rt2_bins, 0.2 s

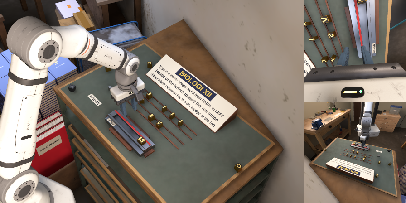R 505 -119 90, 0 -1 -100, -87 50 0, 32. Camera -234 -567 1092, 60 29 -75, 44 -90 0

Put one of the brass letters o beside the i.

0 158 160 128 130 128 115 181
